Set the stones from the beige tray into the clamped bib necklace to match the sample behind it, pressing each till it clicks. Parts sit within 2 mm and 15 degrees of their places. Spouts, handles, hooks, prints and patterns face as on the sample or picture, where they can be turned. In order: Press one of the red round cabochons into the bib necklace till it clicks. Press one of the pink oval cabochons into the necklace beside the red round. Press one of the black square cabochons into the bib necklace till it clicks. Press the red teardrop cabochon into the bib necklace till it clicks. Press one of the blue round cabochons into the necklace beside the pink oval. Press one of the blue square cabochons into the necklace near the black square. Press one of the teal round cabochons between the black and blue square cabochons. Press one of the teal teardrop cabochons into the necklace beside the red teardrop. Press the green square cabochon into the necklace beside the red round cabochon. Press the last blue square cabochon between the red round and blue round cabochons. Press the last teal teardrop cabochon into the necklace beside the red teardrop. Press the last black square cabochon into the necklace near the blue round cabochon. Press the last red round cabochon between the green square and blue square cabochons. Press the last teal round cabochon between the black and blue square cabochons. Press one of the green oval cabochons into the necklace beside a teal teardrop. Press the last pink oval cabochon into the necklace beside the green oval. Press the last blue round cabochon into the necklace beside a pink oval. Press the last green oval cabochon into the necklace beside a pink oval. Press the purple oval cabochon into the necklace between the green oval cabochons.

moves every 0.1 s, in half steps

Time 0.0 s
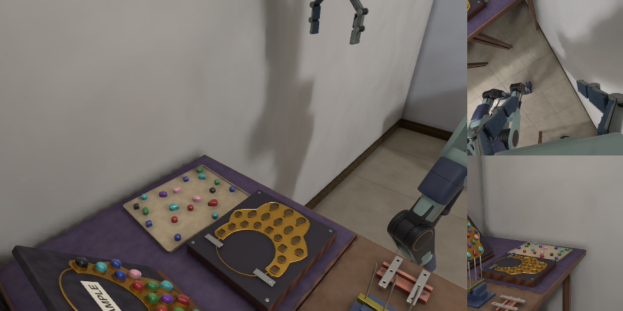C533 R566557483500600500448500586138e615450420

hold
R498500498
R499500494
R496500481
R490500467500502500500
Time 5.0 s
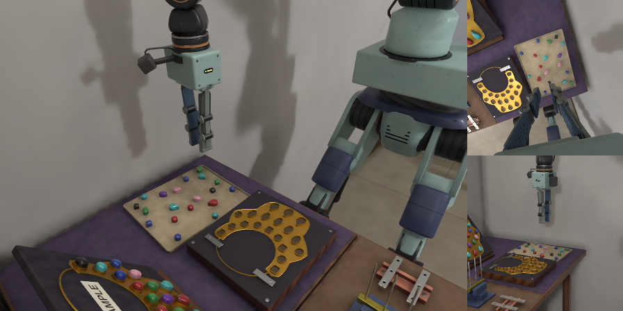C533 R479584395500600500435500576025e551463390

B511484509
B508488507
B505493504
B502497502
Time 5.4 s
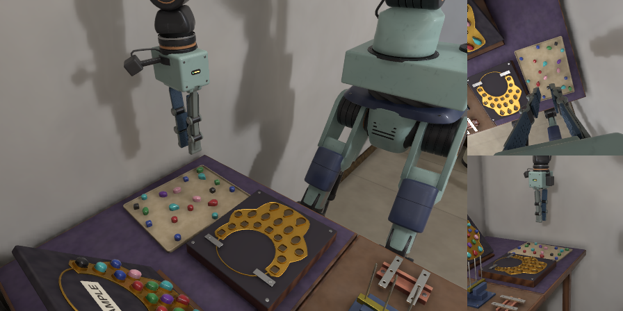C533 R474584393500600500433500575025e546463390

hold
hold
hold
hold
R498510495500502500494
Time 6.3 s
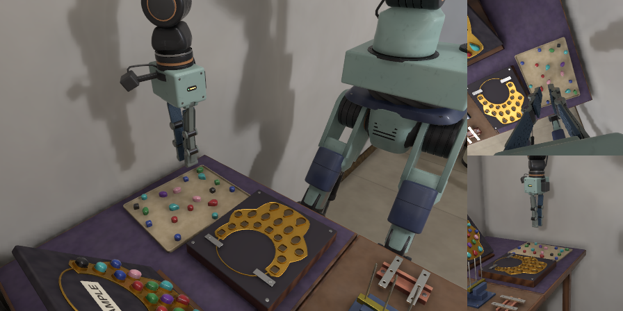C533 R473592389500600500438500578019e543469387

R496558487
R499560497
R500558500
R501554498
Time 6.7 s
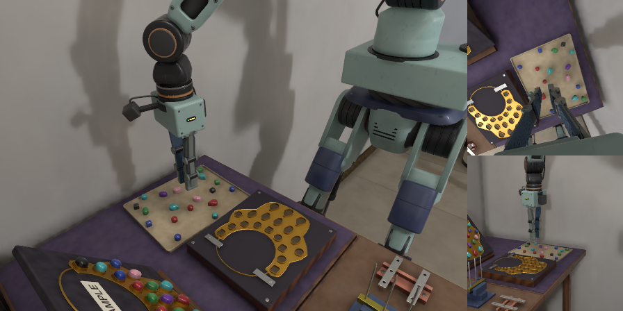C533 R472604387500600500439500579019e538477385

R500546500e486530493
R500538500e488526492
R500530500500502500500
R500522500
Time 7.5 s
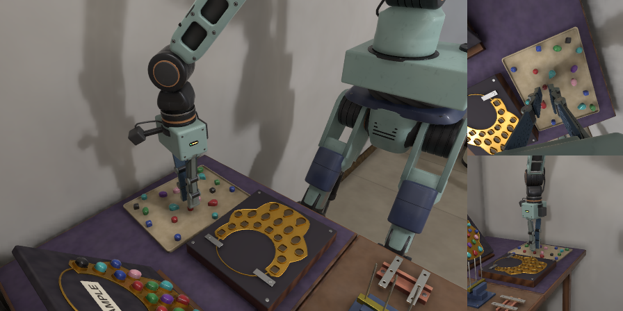C533 R472615387500600500440500580019e535484384

hold
R500500500
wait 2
R498504499
R498508499
R499516497
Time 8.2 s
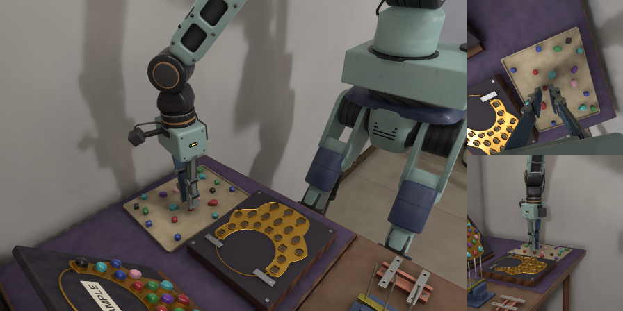C533 R472616387500600500440500580019e534484384

R499518497
R500520500
R499518502
R499512502
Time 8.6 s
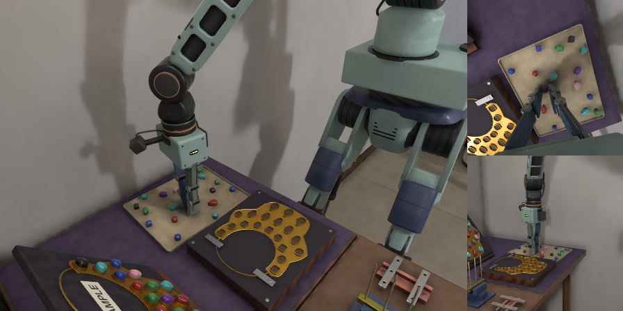C533 R472620386500600500440500580019e533487383

R500506500
hold
R500506500
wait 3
R500502500
R500496500
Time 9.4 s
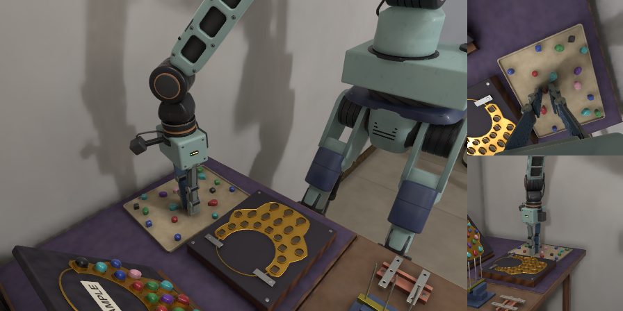C533 R472620386500600500440500580019e533487384

R500494500
hold
R499498502
R499498502500500500489
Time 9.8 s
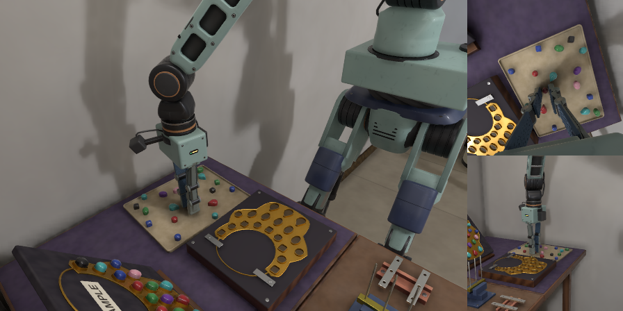C533 R472619386500600500440500580019e533487384

hold
R500500500
hold
hold
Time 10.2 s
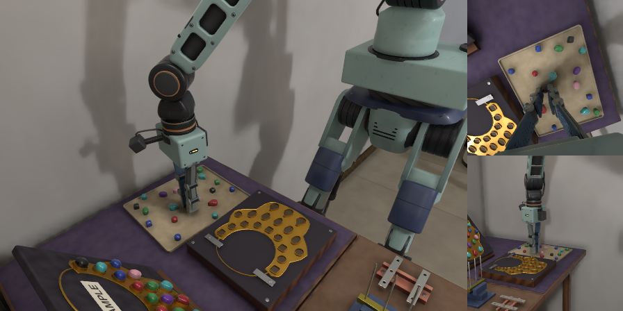C533 R472619386500600500440500580012e533486384

hold
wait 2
R501494498
R504484497
R516472490
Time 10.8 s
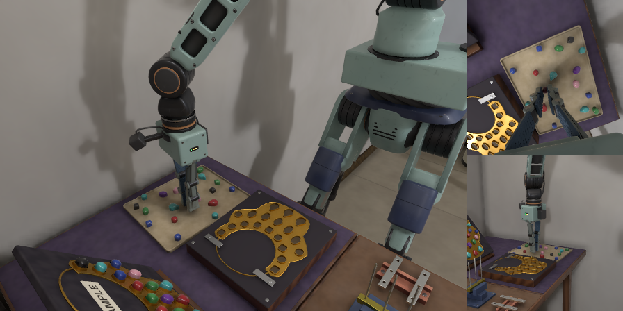C533 R472617386500600500440500580012e534485384

R534464482
R557460469
R578460459e564452477
R590470452e572456474
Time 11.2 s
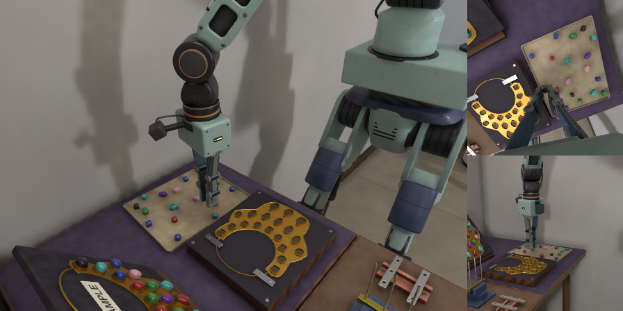C533 R486609379499600500440500580012e544475381

R591482450e569466475
R590498452e559476477
R581510456e550486478
R561516469e533496483
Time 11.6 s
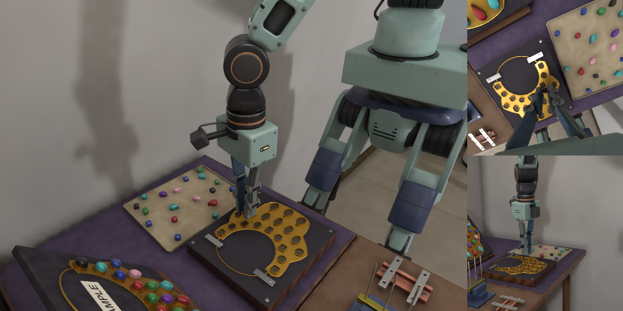C533 R504609369500600500440500580012e557470376

R540516480
R519512490
R506506497
hold
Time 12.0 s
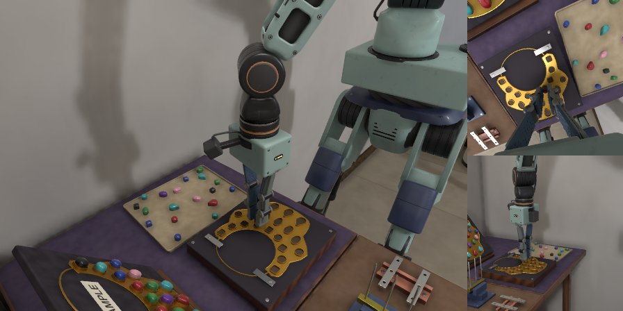C533 R508611367500600500440500580012e560470374

hold
R500500500
R501500498
R502502496
R502506496
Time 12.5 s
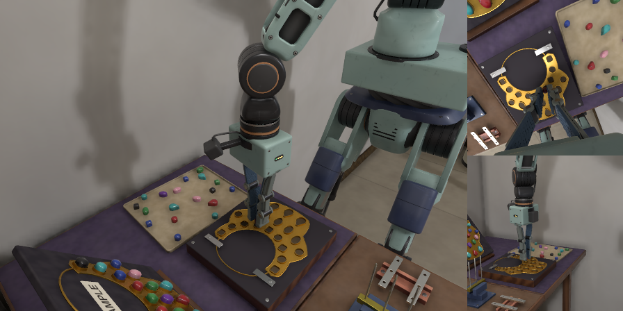C533 R508611366500600500440500580012e560470374

R503510499
R500512500
R500514500
R500516500
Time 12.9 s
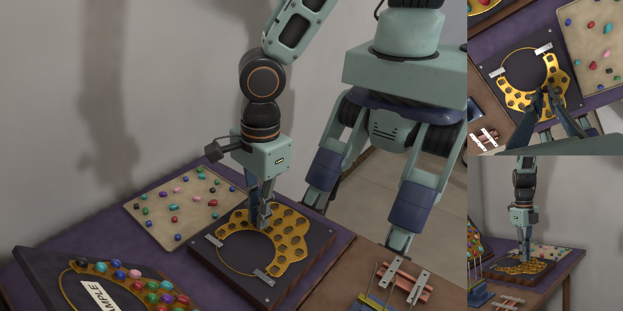C533 R508612366500600500440500580012e559471374

R500522500
R500528500
R500530500
R500532500
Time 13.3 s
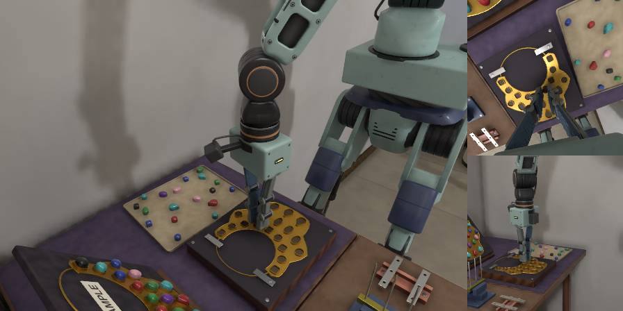C533 R508612366500600499440501580012e558471374

R500526500
R500518500
R500512500
R500506500
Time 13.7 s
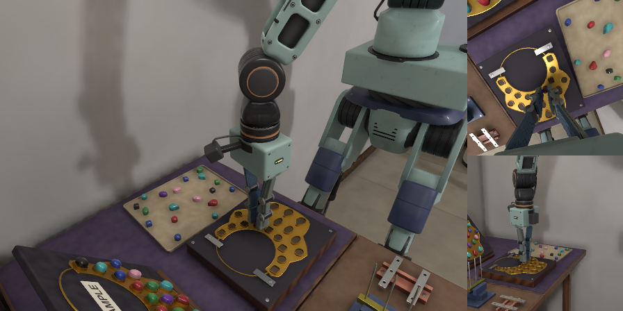C533 R508612366500600500440500580012e559471374

R500504500
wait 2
R500502500
hold
R500498500
hold
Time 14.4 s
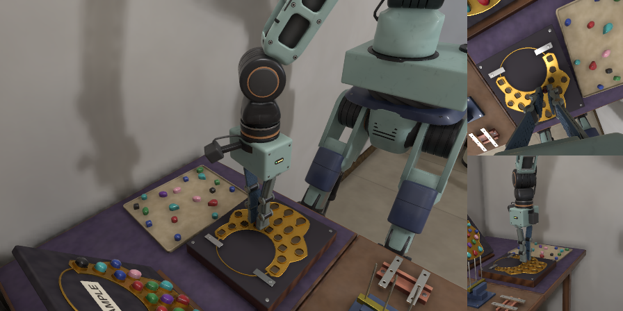C533 R508612366500600500440500580012e559471374

hold
R500498500
hold
hold
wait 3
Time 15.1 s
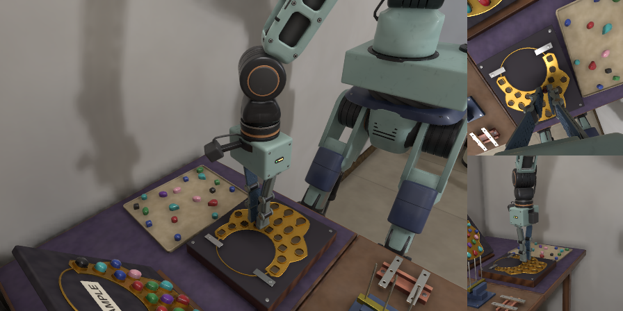C533 R508612366500600500440500580012e559471374

R498504499
R497508501
R497512501
R500516500
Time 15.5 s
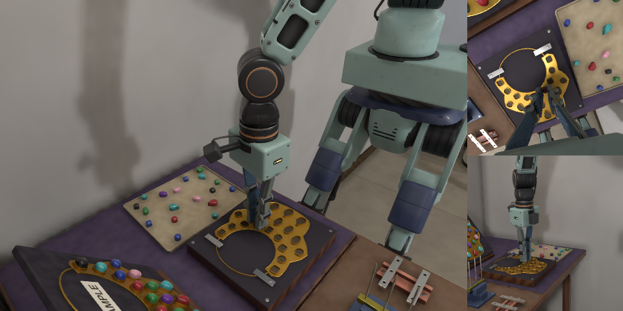C533 R508613367500600500440500580012e558471374

R501520498
R501522498
R501526498
hold
R501524498
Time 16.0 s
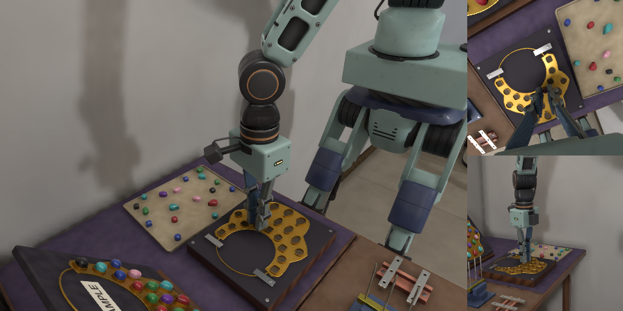C533 R508613367500600500440500580012e558472373

R501520498
R501512498
R501506498
R501502498
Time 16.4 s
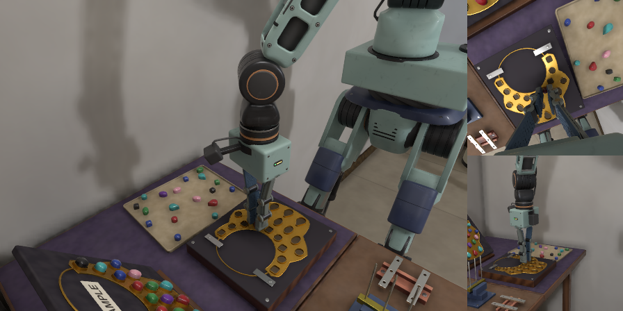C533 R508613367500600500440500580012e558472374

R501498498
R501496498
hold
hold
R501496498498500499510
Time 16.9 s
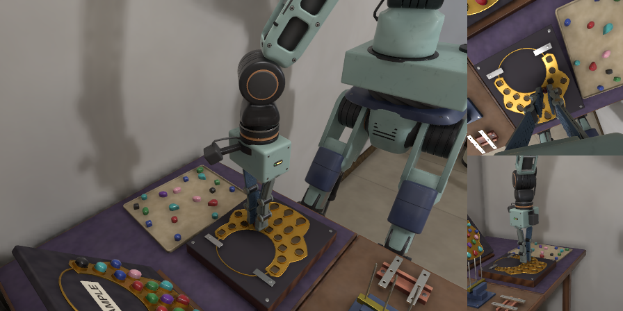C533 R508613367500600500440500580012e558472374

R501496498498500499508
hold
hold
R499498502
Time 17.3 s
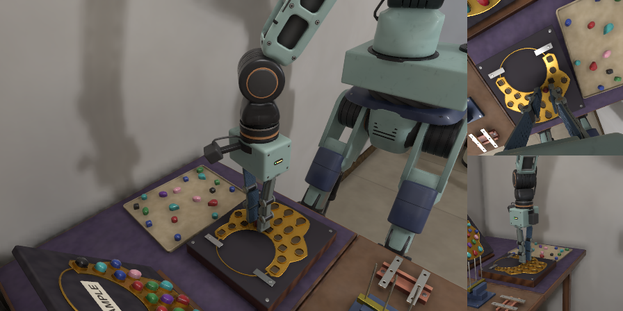C533 R508613366500600500440500580020e558471374

R499490502
R489484508e506494501
R474480520
R454484537500498500500
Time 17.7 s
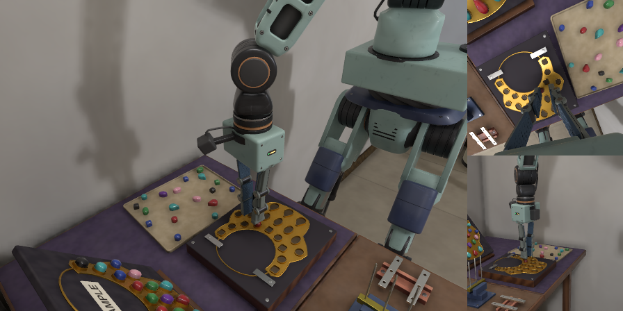C533 R504609369500600500440500580020e558470375

R429492554
R415498564
R413502568501498498500
R410504568e438528529
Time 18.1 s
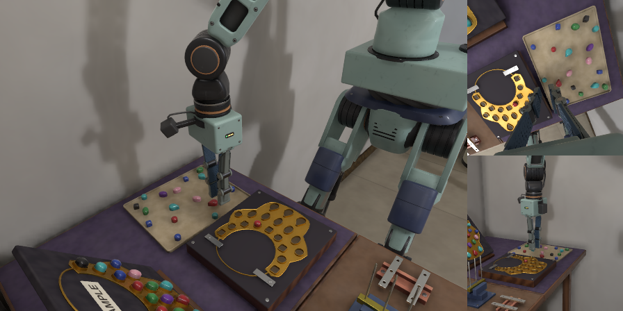C533 R486609383501600500439501579020e546472382

R410512570e437536530
R410518568e435540534
R413524568499498502500e436544537
R429524555e447540533
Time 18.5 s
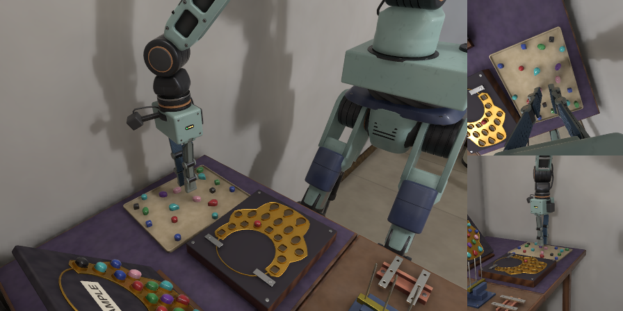C533 R468613398501600500438501578020e532481389

R448520539
R471512521
R486508509
hold
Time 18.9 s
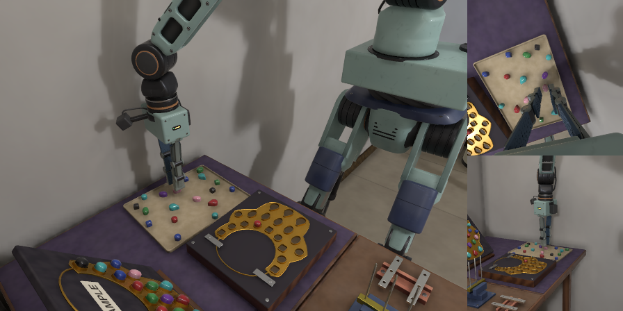C533 R462615402501600500438501578020e526486393

hold
hold
hold
R500506500
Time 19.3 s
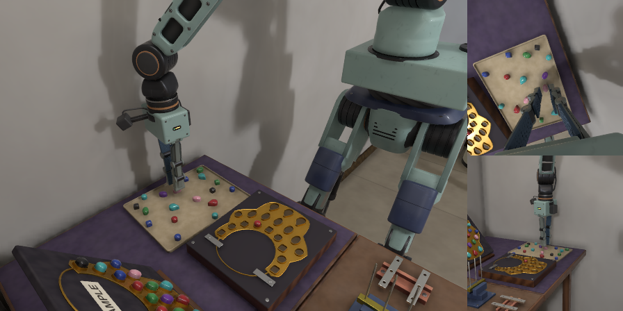C533 R462615402500600500438500578020e526486393

R501512503
R501516503
R500518500
R501512498
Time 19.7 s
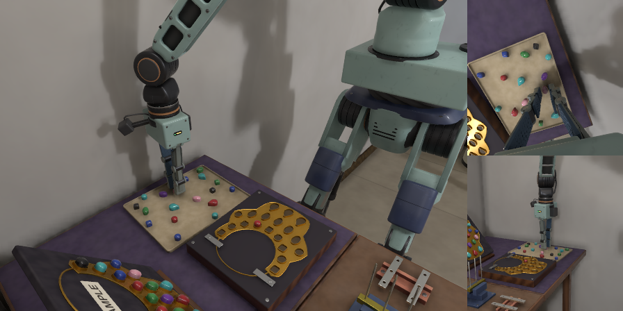C533 R462619402500600500438500578020e525488393

R500506500
hold
hold
R500500500500500500488
hold
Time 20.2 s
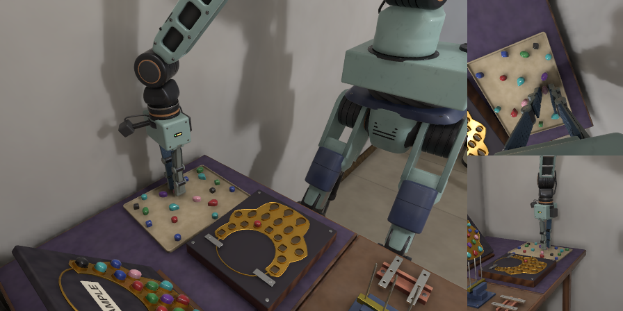C533 R462619402500600500438500578017e525489393

hold
hold
hold
hold
R500500500500500500490
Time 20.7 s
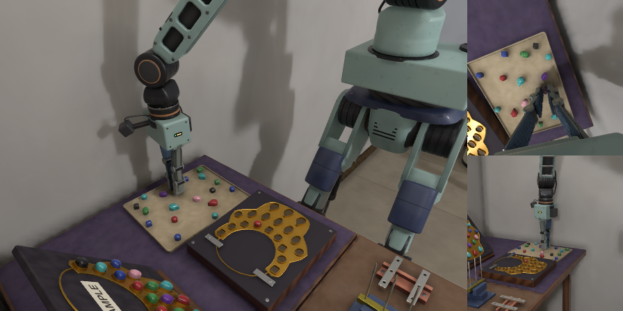C533 R462619402500600500438500578012e525489393

hold
hold
hold
hold
R501492498
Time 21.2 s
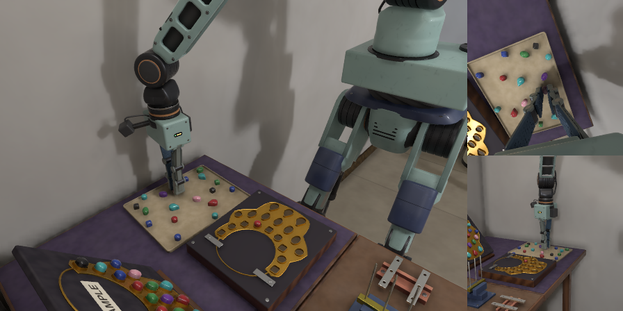C533 R462619402500600500438500578012e525489393

R504484497
R514472489500498500500
R531464480
R554460465500494500500
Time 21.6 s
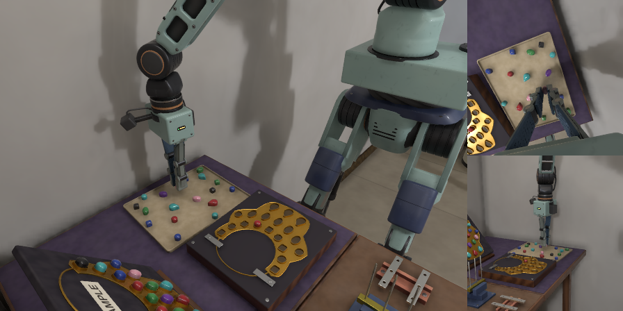C533 R464615401500600499437500578012e528483392

R573462455503492499500
R586470448503492499500e565452466
R589480445501492498500e566458469
R590490443499492497500e561466473
